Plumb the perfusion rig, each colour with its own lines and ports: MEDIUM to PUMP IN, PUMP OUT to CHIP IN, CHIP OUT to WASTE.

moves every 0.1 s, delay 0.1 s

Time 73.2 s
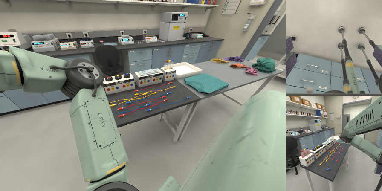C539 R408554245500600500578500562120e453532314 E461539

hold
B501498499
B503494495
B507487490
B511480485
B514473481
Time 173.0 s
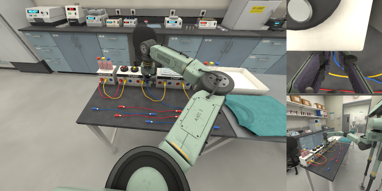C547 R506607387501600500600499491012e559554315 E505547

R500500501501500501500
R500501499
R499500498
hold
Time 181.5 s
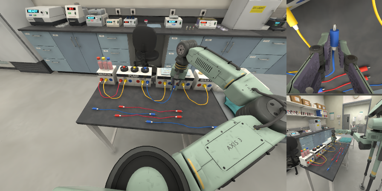C547 R549602370500600500589500455012e580553285 E505547

R494508516500479499500
R496511513501481500500e496506510
R498511509501486500500
R499509506500492500500
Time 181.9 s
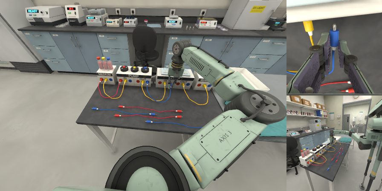C547 R546605376500600500598500483012e577555292 E505547

R500505503500496500500
R500502501
hold
hold
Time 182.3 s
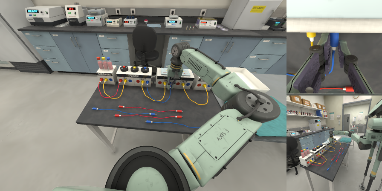C547 R546607378500600500600500491012e577557293 E505547

R501500503
R501499507
R501500509
R501500510501500500500
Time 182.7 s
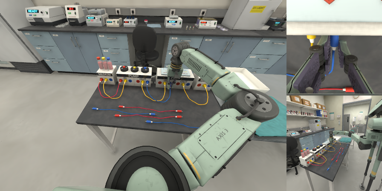C547 R546607379500600500600500491012e576557294 E505547

R501500510502500500500
R501500512503500500500
R501500513504500499500
R501500514
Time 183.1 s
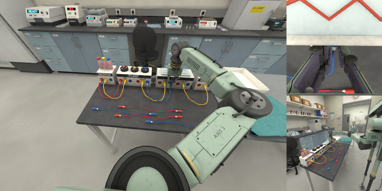C547 R546607382500600500600500491012e575557297 E505547

R501500511
R501500511504501500500
hold
hold
R500500507503501500500
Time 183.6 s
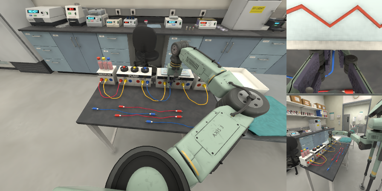C547 R546607383500600499600500491012e574558298 E505547

R500500504502501500500
R500500501501501500500
R499500499e501496497
R499500499
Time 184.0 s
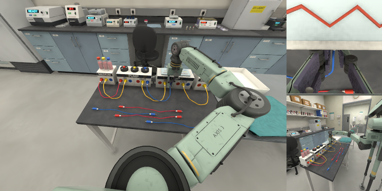C547 R546607382500600500600500491012e575557297 E505547

R499500499
hold
hold
R499500499499500500512
hold
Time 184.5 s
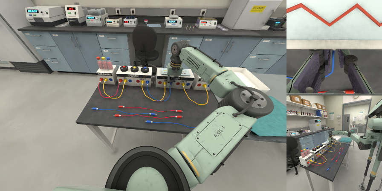C547 R546607382501600500600500491012e575556296 E505547

hold
hold
hold
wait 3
R500495499500496500500
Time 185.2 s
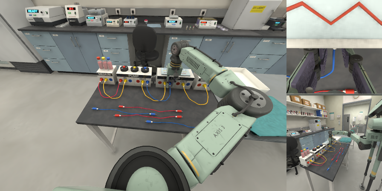C547 R546607382501600500600499491024e574556297 E505547

R497490497500491500500
R491487491500486500500
R482488486500483500500
R471492480500481501500
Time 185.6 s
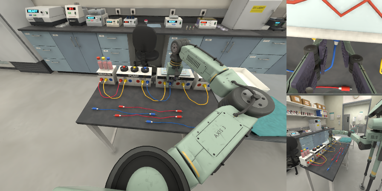C547 R545604380501600500600499502024e575555296 E505547

R463496477500480501500e503497494
R458499475500480500500e501496497
R454499476500480500500e498497502
R452500476499480500500e496500507
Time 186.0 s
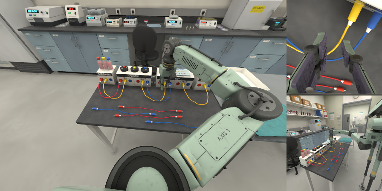C547 R531602371501600500596499529024e576554294 E505547

R452500477499480500500e493500511
R453500479500481501500e492499512
R452500479500481501500
R453500480499481500500
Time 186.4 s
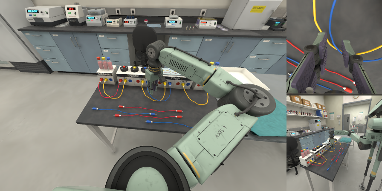C547 R511602361501600501583499555024e573554298 E505547

R452500480499480500500
R452500480499480501500e482499522
R452500480500480501500e480497522
R452502480500480501500e475498525
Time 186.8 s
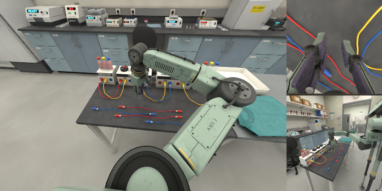C547 R491602353501600500565499576024e567553306 E505547

R454505482500480500500e475501525
R462513485499481500500e478505522
R468521487500481500500
R478521491500484501500
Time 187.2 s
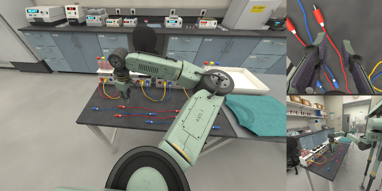C547 R473604346501600500541499591024e557553316 E505547

R487516495500489501500
R494508498500494501500
hold
hold
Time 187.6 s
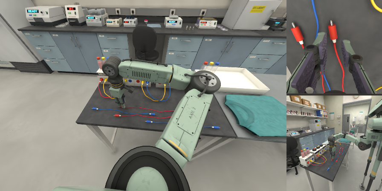C547 R466611343500600500524499597024e553557320 E505547

hold
hold
R500507500499495500500
R501513500499491500500
R501516500500490500500
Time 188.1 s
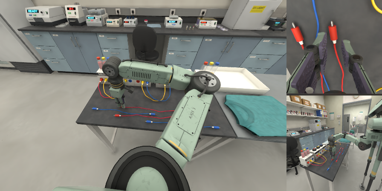C547 R466612343500600500522500598024e553558320 E505547

R501514500501491500500
R500510500
R500505500500498500500
hold
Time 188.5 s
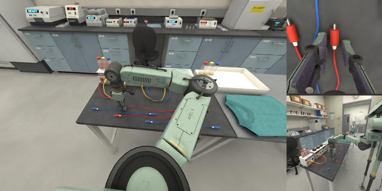C547 R466617343500600500510500600024e554562321 E505547

R500500500
R500500500500500500476
hold
hold
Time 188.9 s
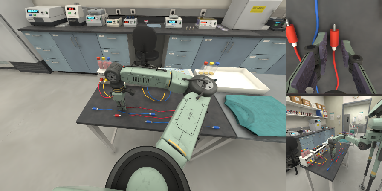C547 R466618343500600500509500600021e554563321 E505547

hold
hold
hold
hold
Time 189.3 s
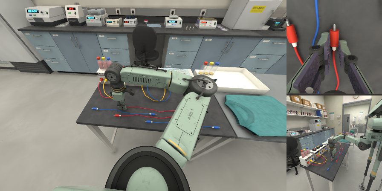C547 R466618343500600500509500600013e554563321 E505547

hold
hold
hold
R500494501500504500500
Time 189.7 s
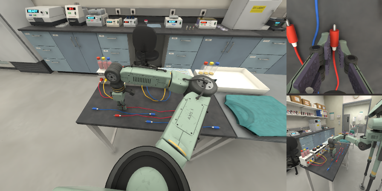C547 R466618343500600500509500600012e554563321 E505547

R501487501500508500500
R503478504500514500500e500484497
R505473508500518500500e500481496
R507473514500520500500e499481496
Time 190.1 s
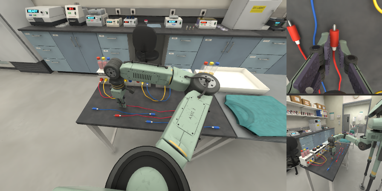C547 R467611344500600500524500597012e554560320 E505547

R509477517500520500500
R511483520500521500500
R512490520500520500500
R512496521500520500500
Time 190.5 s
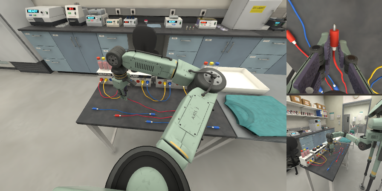C547 R471603351500600500551500586012e554553318 E505547

R512499521500520500500e501494497
R512500521500521500500
R512500521500521500500
R512500520500520499500
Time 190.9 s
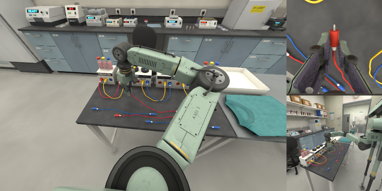C547 R476602360500600499574501568012e555551317 E505547

R512500521500520499500
R511500522501520500500
R511500521501520500500e498495500
R511500521501520500500e497495501
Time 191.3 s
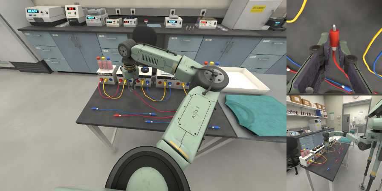C547 R481602369500600500590500544012e554551317 E505547

R510500521500520500500e496496502
R510501521500520500500
R509503521500520500500
R507507518501520500500
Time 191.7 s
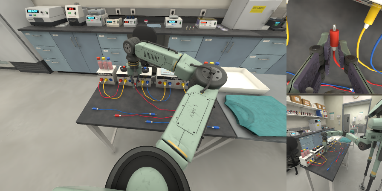C547 R485602377500600499599500516012e553550318 E505547

R505512515501519500500
R504512510500514499500
R502509506500509500500
hold
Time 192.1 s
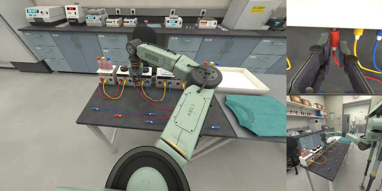C547 R487606383500600499600500493012e551551320 E505547

hold
R500500500
hold
R500500501
R501500504e497496501
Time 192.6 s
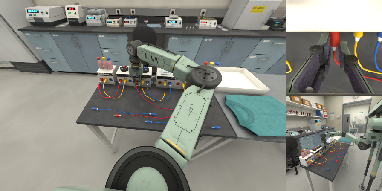C547 R487607383500600500600500491012e551552320 E505547

R501500507
R501499509501500500500
R500500509
R501500510502500500500
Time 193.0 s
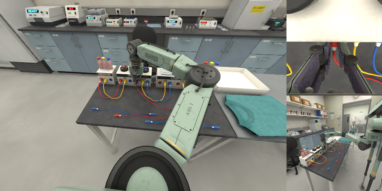C547 R487607386500600500600500491012e550551321 E505547

R501500513503501500500
R501500514504500500500
R501500515
R501500512504500500500
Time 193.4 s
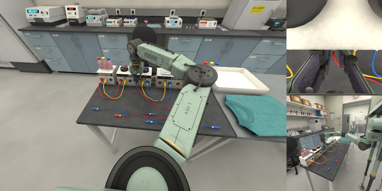C547 R488607388500600500600500491012e549552322 E505547

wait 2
R501500508503501500500
R500500504502501500500
R500500501501501500500
R500500499
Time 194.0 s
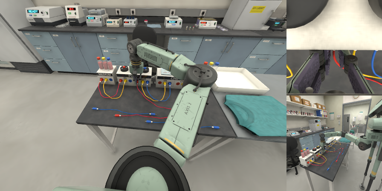C547 R488607388500600500600500491012e549552322 E505547

R500500499500500500500
R500500499
hold
hold
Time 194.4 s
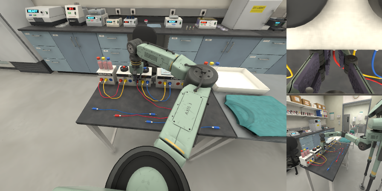C547 R488607387500600500600500491012e549552322 E505547

R500500499500500500512
hold
hold
hold
hold
